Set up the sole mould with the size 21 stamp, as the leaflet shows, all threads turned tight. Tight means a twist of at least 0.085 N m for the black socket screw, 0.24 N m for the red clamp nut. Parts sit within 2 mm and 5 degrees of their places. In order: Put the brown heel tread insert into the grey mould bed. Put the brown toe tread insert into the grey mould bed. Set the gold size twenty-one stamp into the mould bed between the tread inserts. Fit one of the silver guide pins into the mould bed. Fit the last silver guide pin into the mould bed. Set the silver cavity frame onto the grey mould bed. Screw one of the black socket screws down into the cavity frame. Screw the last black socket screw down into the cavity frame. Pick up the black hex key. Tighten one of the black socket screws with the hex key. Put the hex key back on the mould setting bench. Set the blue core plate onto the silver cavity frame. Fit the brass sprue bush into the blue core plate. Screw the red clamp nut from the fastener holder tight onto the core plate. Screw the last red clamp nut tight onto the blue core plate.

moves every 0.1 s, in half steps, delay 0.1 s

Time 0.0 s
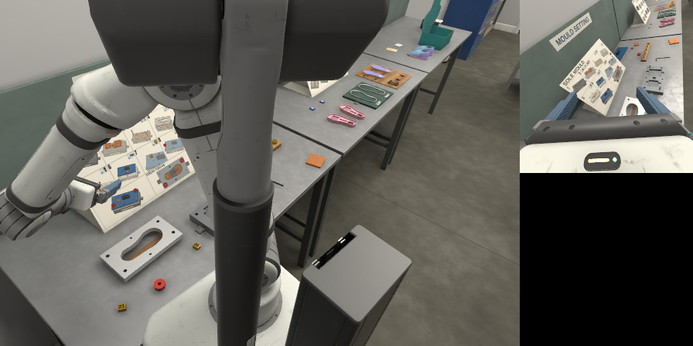C540 R416631397506543590596523483110e480542351

hold
R503496503497502503500
R505492508493506508495
R515490523484514515500
R527494538471524521490
R536502552462534528500
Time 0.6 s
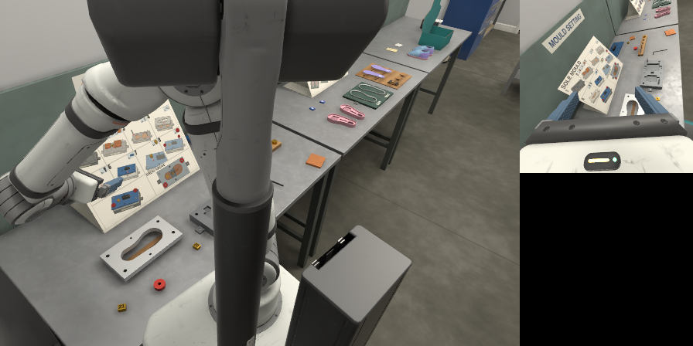C540 R419630402510555583590530470096e487541354

R541508562457542535487
R543514567455546541500
R544516570458548544486
R543520574464550546500
R541522575467550548491
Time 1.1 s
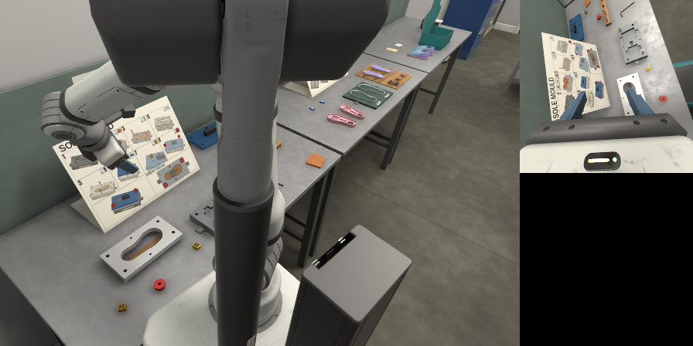C540 R431634420511586550554537424072e498540356

R541526579473552550500
R543530584477554549500
R545538587483554547500
R542546588485554546500
R538554576489548536500
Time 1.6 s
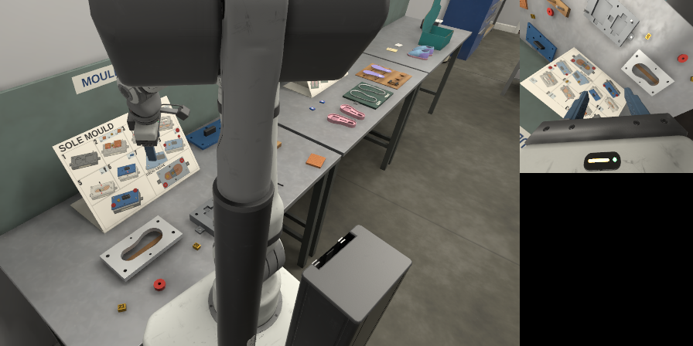C540 R443644444487594530488529405066e498540361

R532560559491538524500
R521556536491524512500
R511544517492512504500
R502524505
R500510500
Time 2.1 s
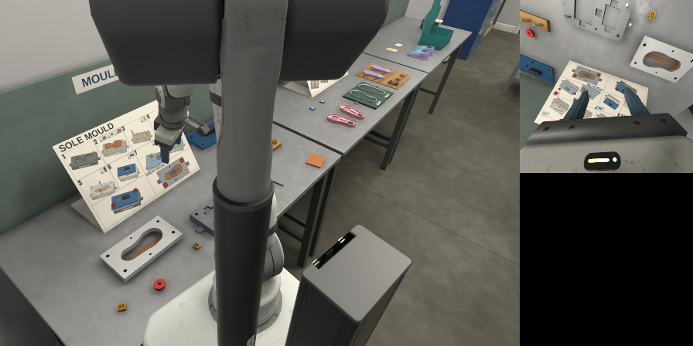C540 R447655451484595527471522407066e493542372

hold
R501500498
hold
B500500498
B500500493
B500500485
B500500474
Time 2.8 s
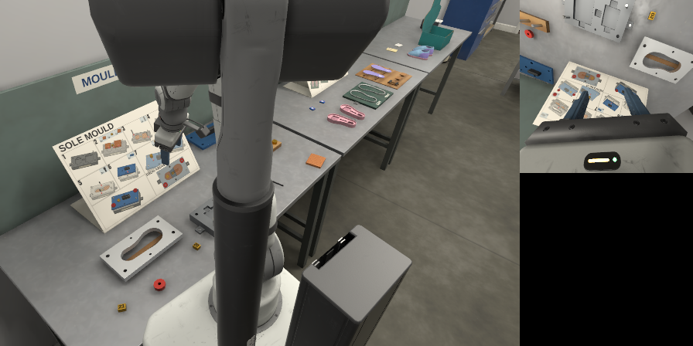C540 R448655452484595527471522407066e493542373

R502500501 B500500464
B500500454
R502500501 B500499445
B500499435
B500499426
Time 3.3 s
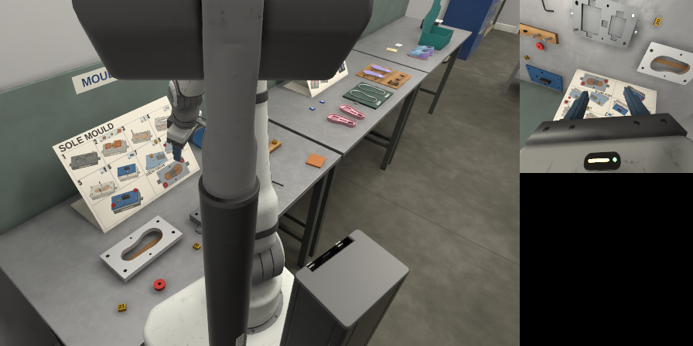C540 R458655458487595529462522410066e496542375

R502500501 B500498418
B500497411
B500497405
R501498498500502500500 B500496397
B501495393
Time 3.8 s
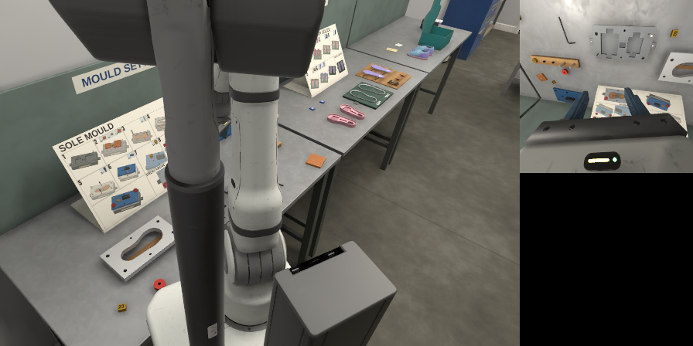C540 R484655466493595531444522420066e503542377

B500495388
B499496385
B501492386
B502490387
R504504506 B499493384
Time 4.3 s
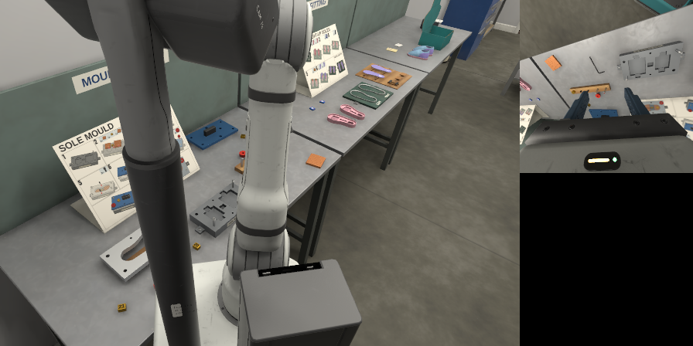C540 R522655471503595531422522441066e513542379

B500490382
B502486391
B498490394
B498489391
B500482403
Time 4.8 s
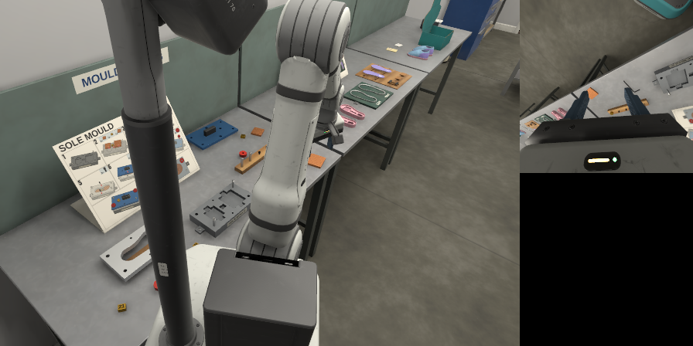C540 R564654458515595528406523474066e524542378

B498485409
B496487407
R487492495 B499481416
B498480424
B496483428
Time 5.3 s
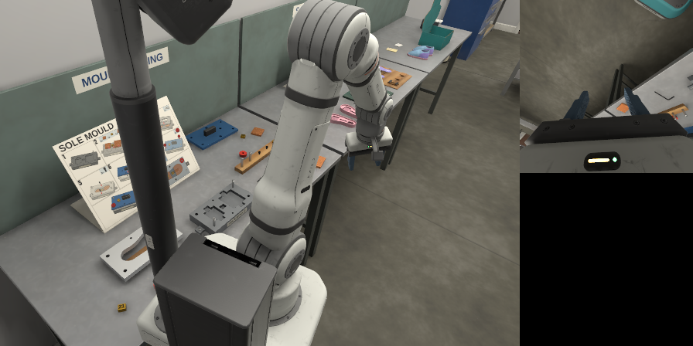C540 R593656444520595524402521497066e532542375

B497480432
B497477442
R508506503 B495479446
B495478448
B497476457
